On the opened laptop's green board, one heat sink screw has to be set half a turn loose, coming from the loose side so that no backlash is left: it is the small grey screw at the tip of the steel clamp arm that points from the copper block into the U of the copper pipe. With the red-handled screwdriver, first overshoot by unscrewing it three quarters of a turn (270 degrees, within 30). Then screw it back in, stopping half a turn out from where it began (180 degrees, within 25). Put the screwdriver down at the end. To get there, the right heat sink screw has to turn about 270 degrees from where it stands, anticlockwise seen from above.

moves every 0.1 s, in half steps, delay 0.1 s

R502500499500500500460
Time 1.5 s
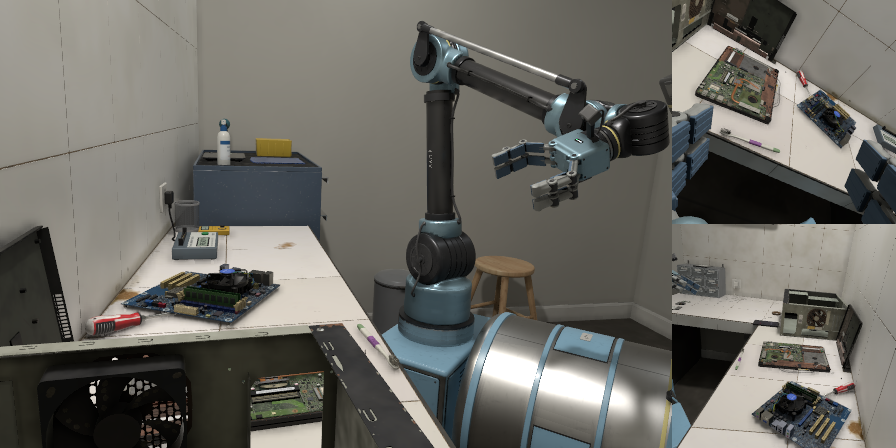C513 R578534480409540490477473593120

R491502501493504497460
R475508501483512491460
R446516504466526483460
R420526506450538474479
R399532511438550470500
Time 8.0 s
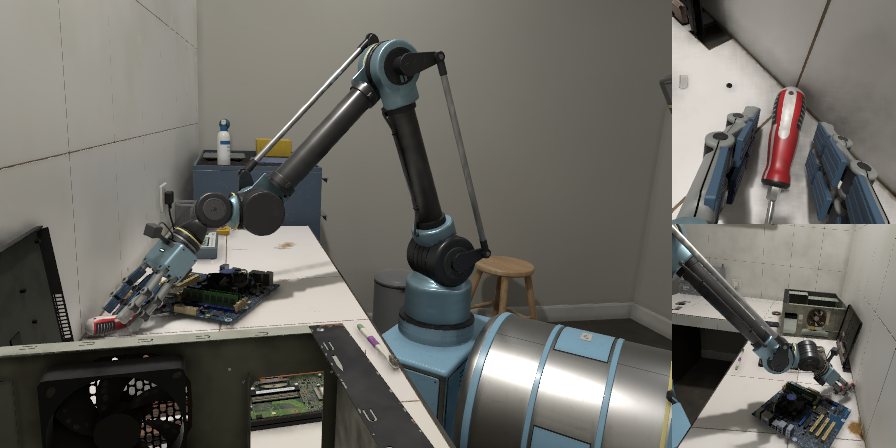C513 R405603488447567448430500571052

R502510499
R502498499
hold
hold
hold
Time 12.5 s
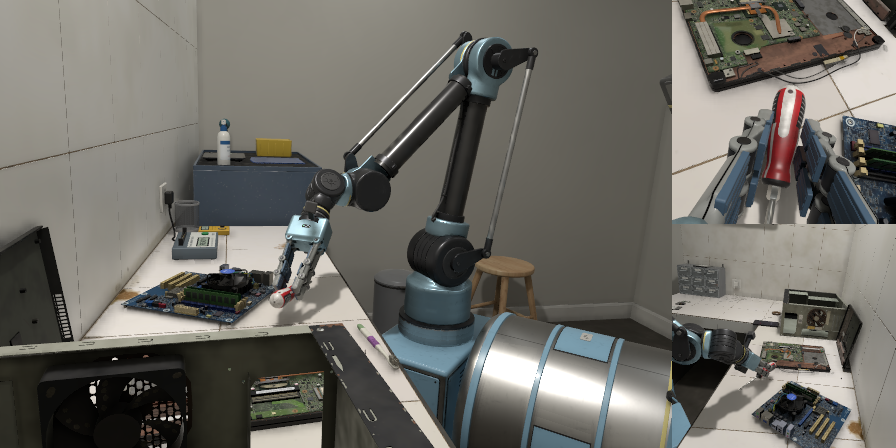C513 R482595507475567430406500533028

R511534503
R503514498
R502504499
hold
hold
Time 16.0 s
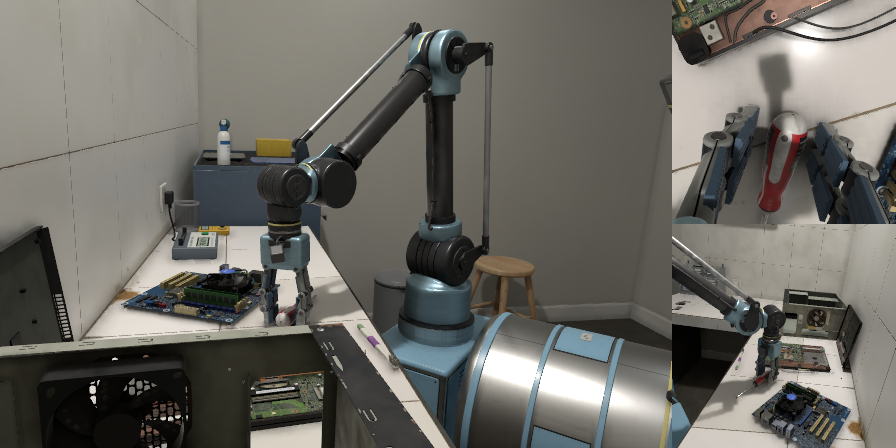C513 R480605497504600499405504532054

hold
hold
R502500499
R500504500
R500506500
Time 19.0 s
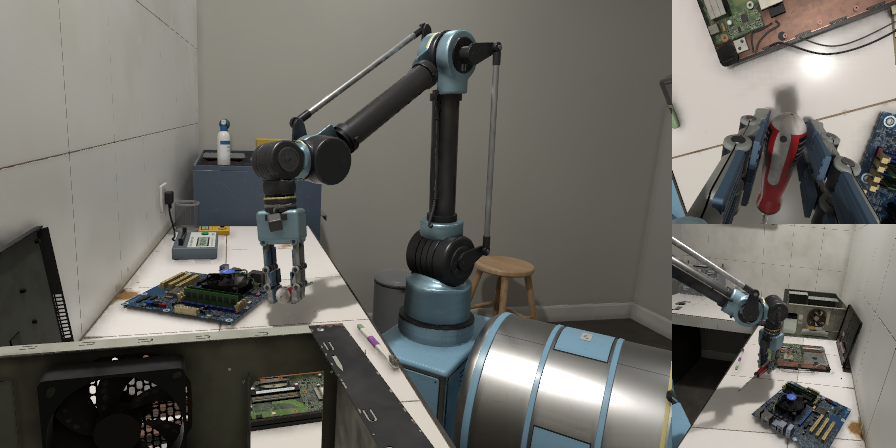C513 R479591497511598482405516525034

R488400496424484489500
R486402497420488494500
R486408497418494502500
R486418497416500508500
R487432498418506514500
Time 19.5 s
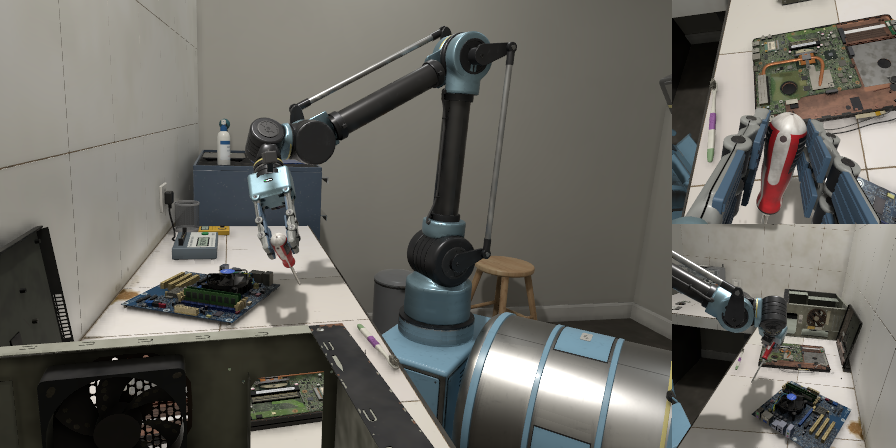C513 R476567496520566427404528498034

R485446498420512518500
R486464499422518521500
R486482499427524522500
R488508503438526521500
R490530503450526518500
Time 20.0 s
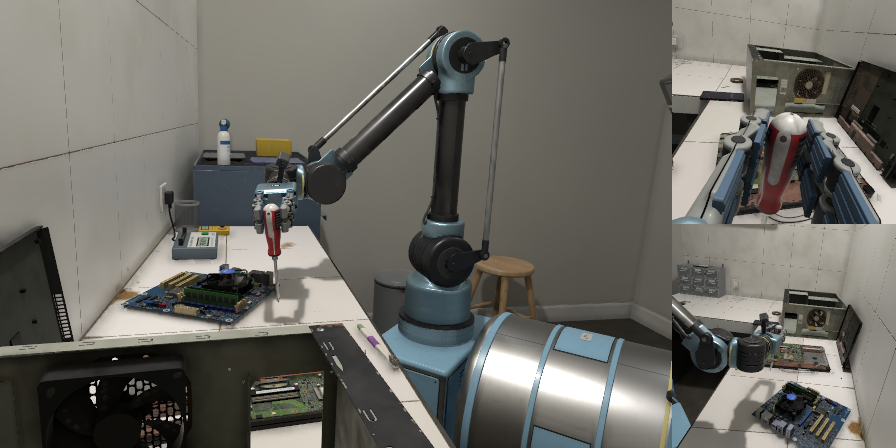C513 R472557496501508400400508500034

R494542510463520513500
R500544519479512508500
R505536532
R510526548
R514518559509500499500
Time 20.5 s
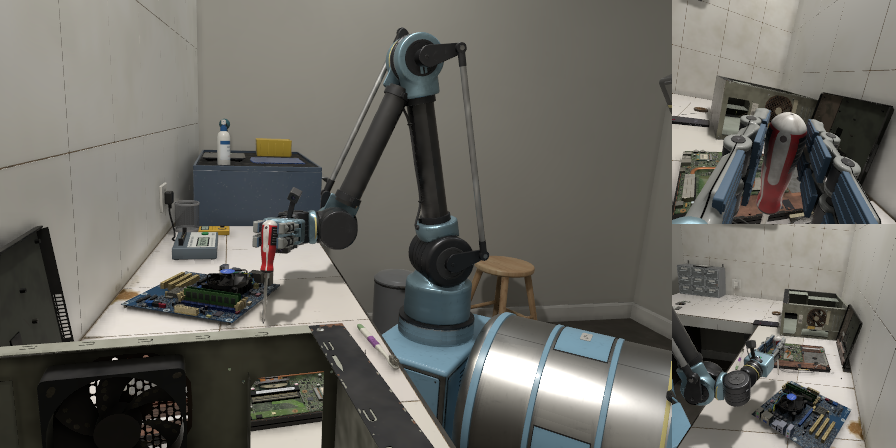C513 R471567502488484402401501512034

R516516562518500499500
R522516561531500498500
R521522559546500496500
R524530560559500493500
R525536557563500493500
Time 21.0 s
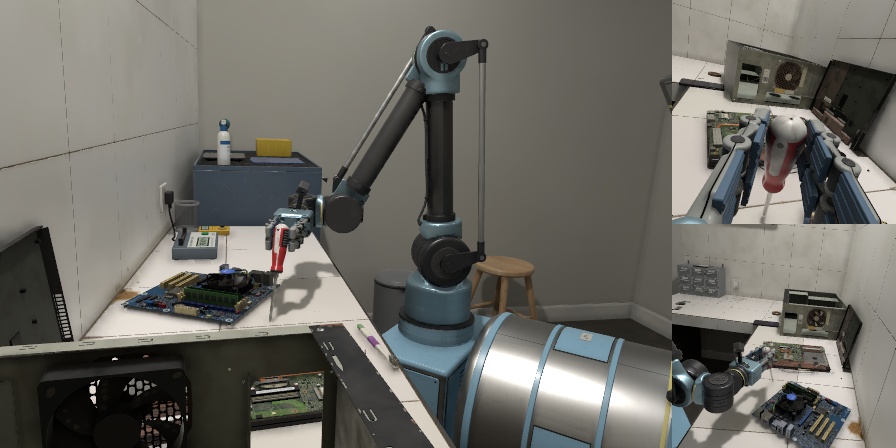C513 R476573518489509401401500511034

R527536556566502493500
R525536553566502493500
R520532542554502493500
R513524530539500495500
R509514515524500497500
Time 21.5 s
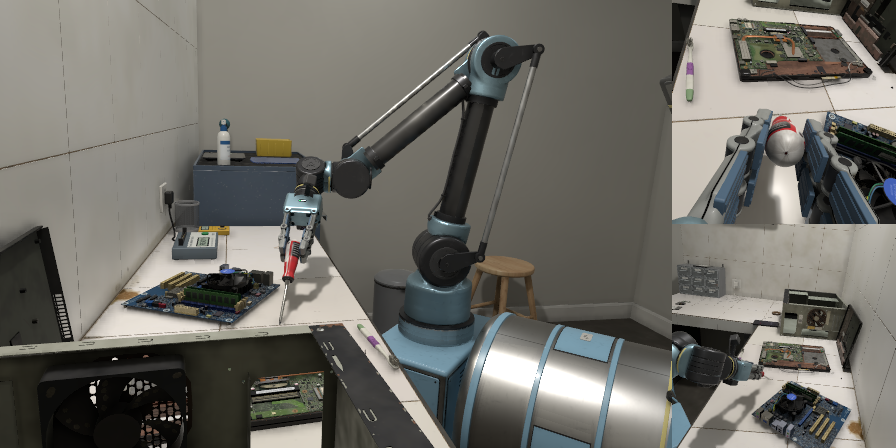C513 R481582531490555417401500512030

R506504506513500499500
hold
hold
R502496499
R502482496
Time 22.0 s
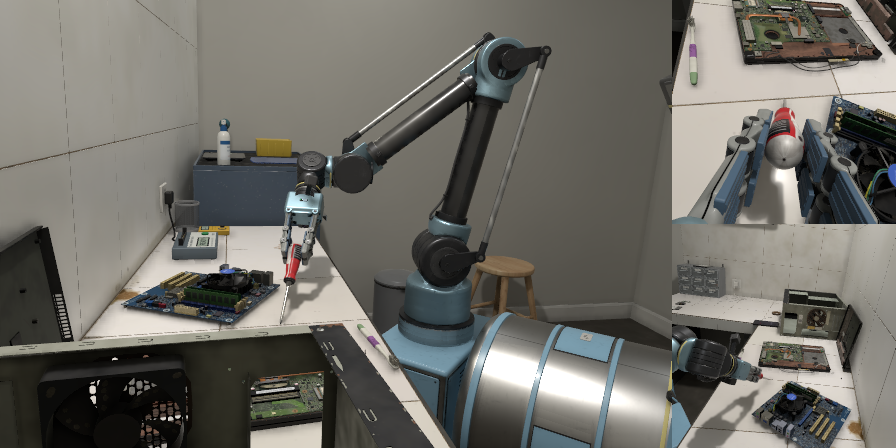C513 R482583532491561422401500512030

R502464492503498498500
R502440476506494499500
R499424456511490496500
R502422429518484494500
R500434409524480493500
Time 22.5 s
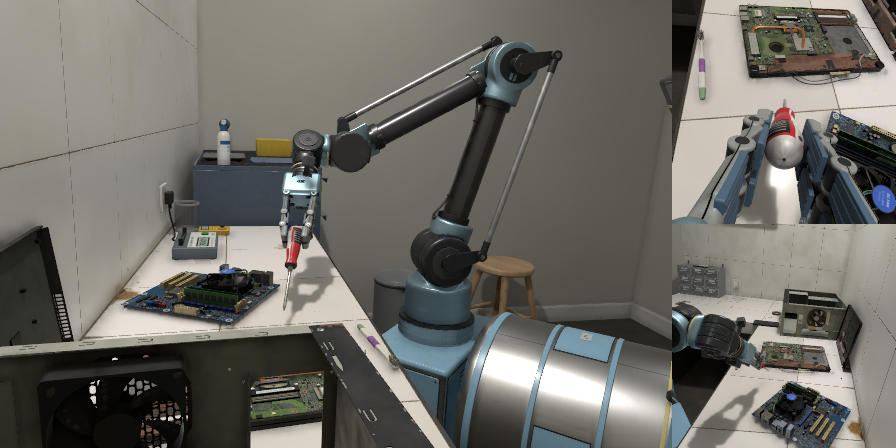C513 R482571527496567426400502507029

R500450395527476495500
R498460387530476496500
R498466383531476498500
R497470381532476499500
R498474383532476502500
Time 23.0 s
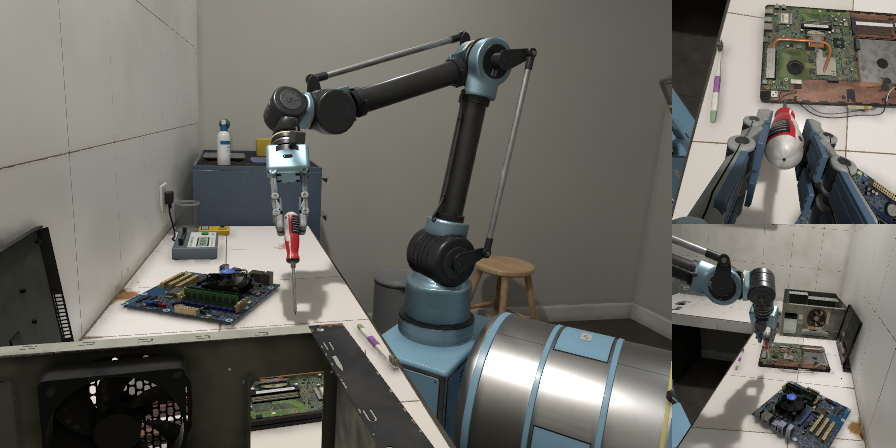C513 R481559500512585448401507487029

R498476383531476505500
R497480381530478508500
R497482381529478510500
R497484381530478515500
R498488383529478518500
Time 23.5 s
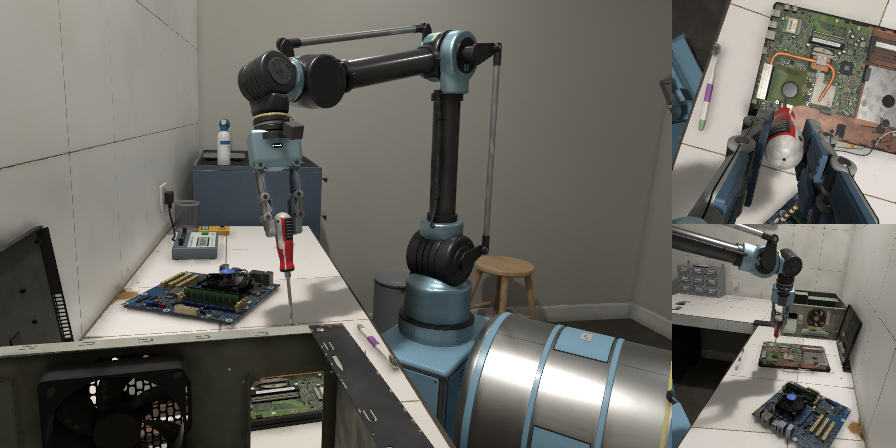C513 R479554470514596478405507469029

R498492383526480520500
R497498393522482517500
R498500418515486514500
R499504447511490510500
R502500476
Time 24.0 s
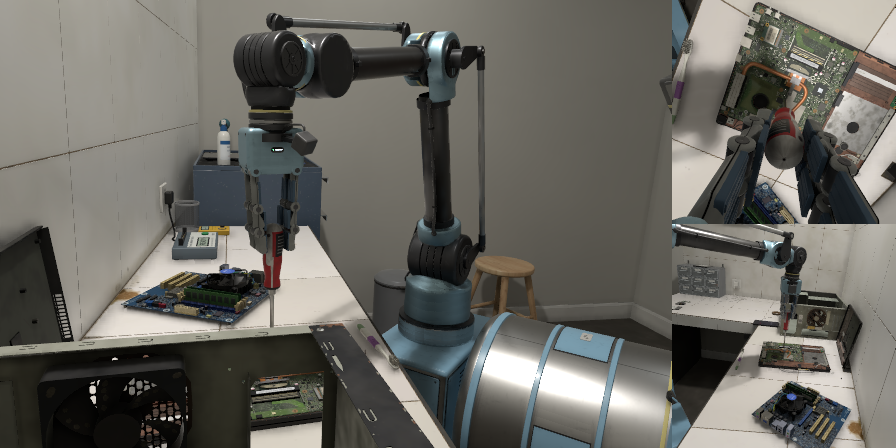C513 R478553445501600500410501456029

R501500490
hold
hold
hold
hold
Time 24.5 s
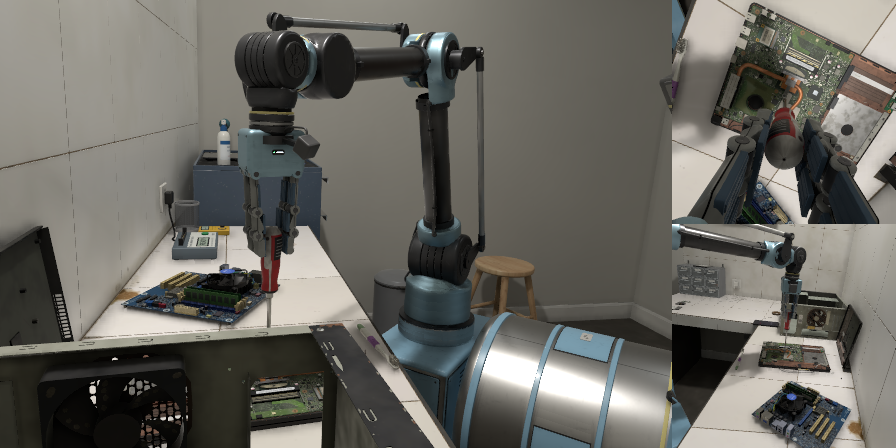C513 R478553442500600501411500455029

R503498501
hold
hold
hold
R502502499501516502500
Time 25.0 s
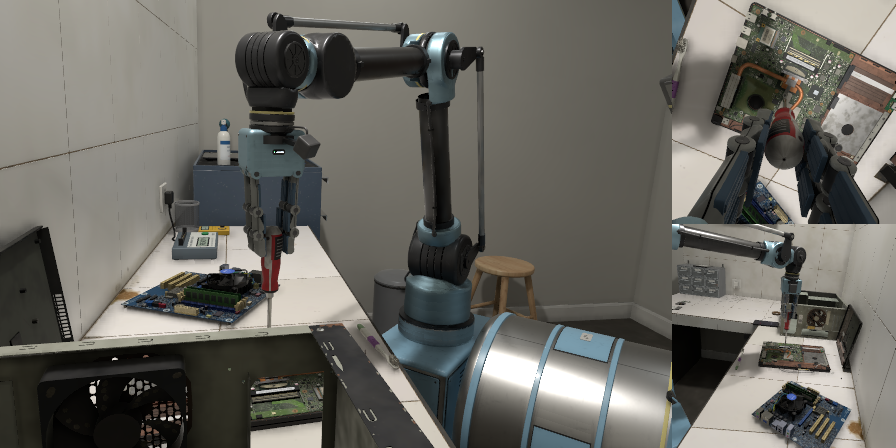C513 R478553443500600501411500455029

R502506499501536502500
R501510497500558500500
R501514497500572500500
R501516497500578500500
R501516497500574500500
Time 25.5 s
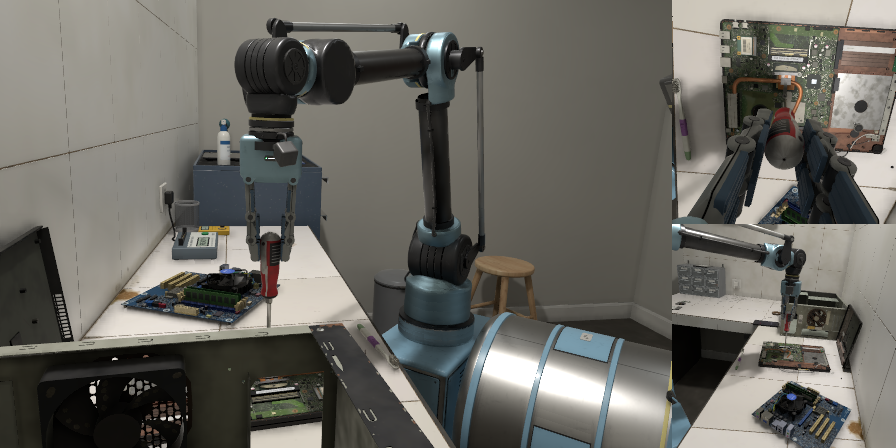C513 R477556443500600501400500497029

R501514497498552501500
R502510499500528500500
R504506500500512500500
R502502499
hold
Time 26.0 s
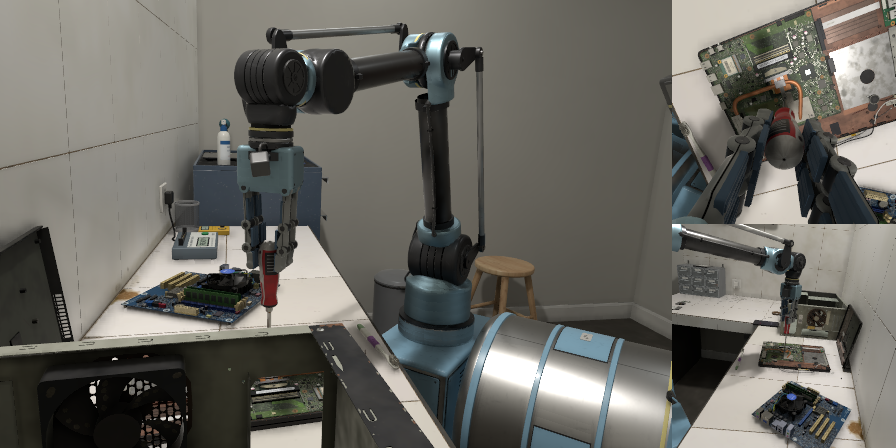C513 R478559442500600500404500530029

hold
hold
hold
R502500496
R502502496
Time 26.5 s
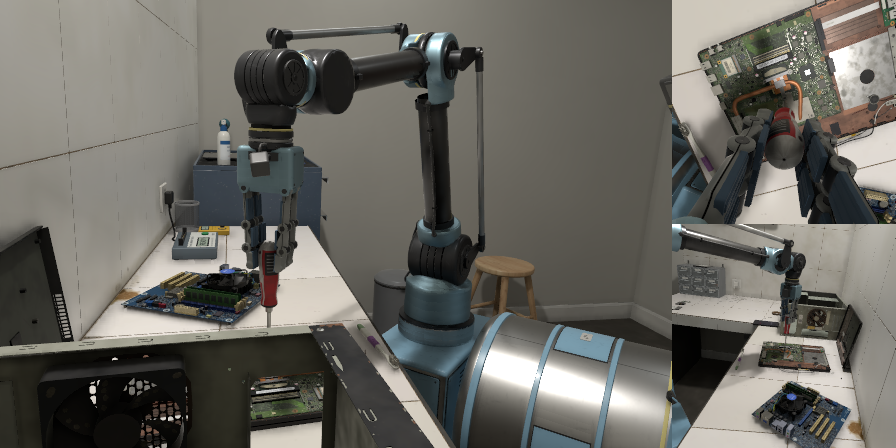C513 R477559442500600500404500529029

R501506497
R502506499
R502506499
R502498499
hold
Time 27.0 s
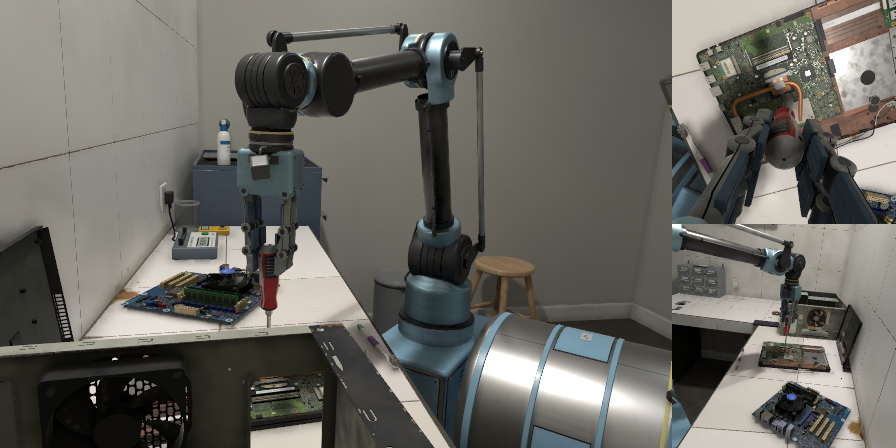C513 R477560442500600500404500529029

hold
hold
hold
hold
R502502499
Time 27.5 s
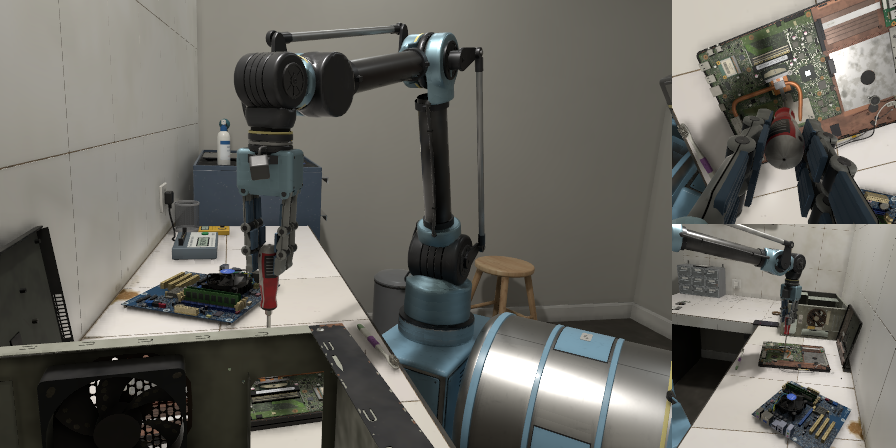C513 R477560442500600500404500529029

R502506499
hold
hold
R503506498501478502500
R504506500501452502500
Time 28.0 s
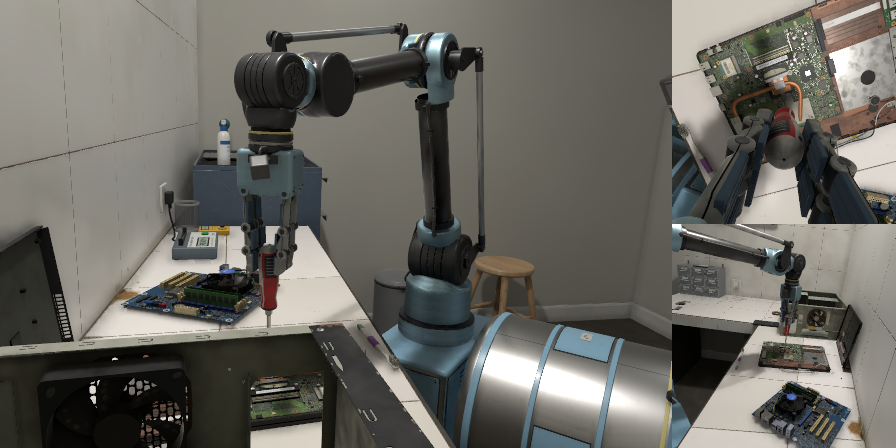C513 R477560442500600500404500529029

R503506501500422500500
R503506501500402500500
R503506501500390500500
R501506502500388500500
R501506502500386500500
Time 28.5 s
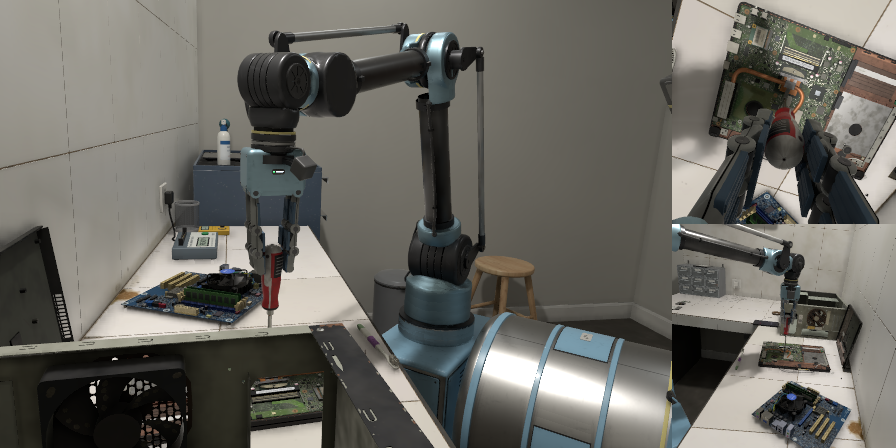C513 R478560443500600500411500454029

R500506500500386500500
R503506498501386502500
R500506500500388500500
R501506502498388501500
R498506501499388498500
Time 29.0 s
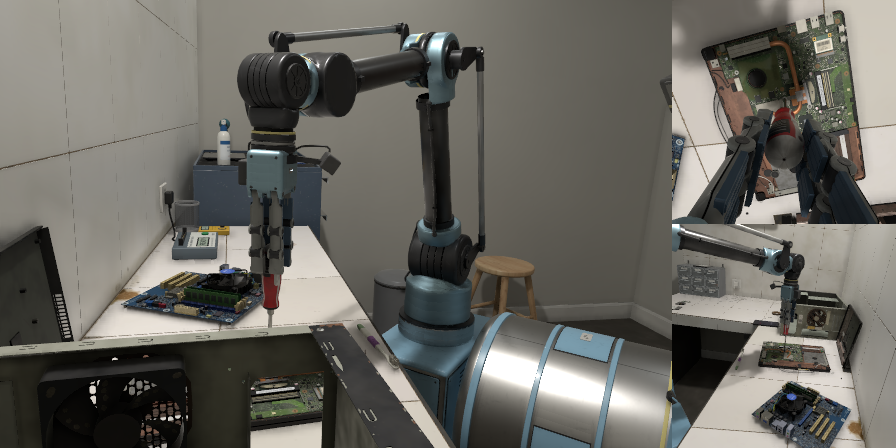C513 R478560443500600500490500401029

R499506498500386500500
R499506498500386500500
R501506502498386501500
R500506500498388501500
R501506497500388500500
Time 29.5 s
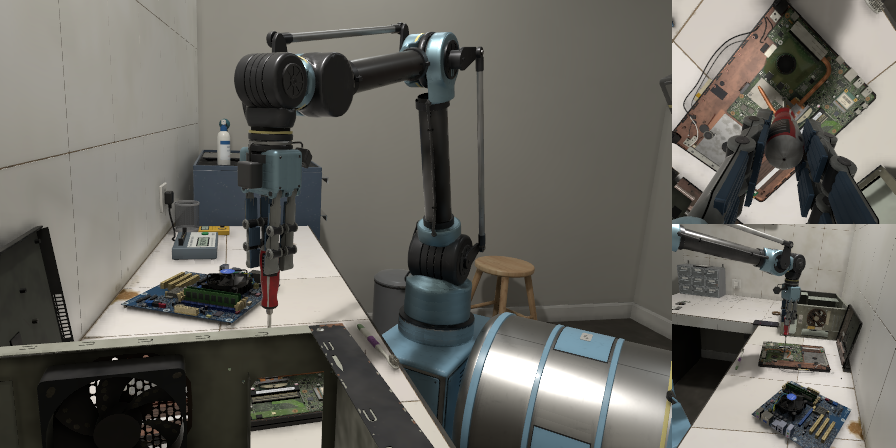C513 R477560444500600499577500437029

R500506496500386500500
R500506496500386500500
R501506497500386500500
R502506496500388500500
R502506496500388500500
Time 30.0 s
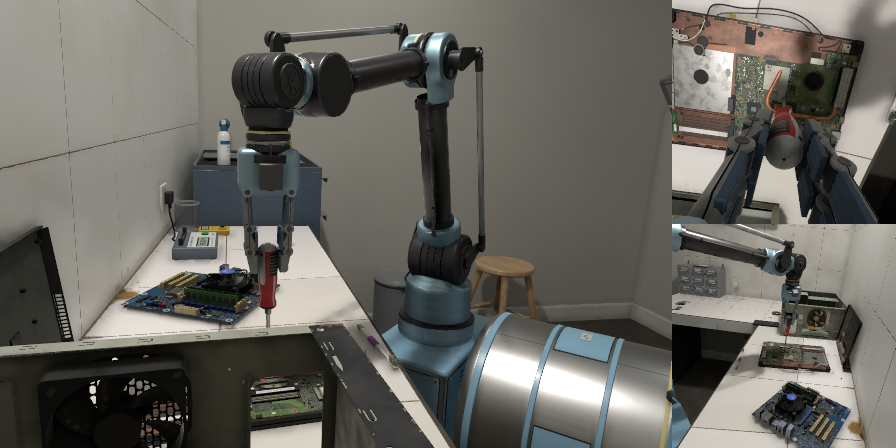C513 R476560443500600500595500530029

R502506496500386500500
R502506496500390500500
R502506496500408500500
R501506495502432499500
R502506496502462499500
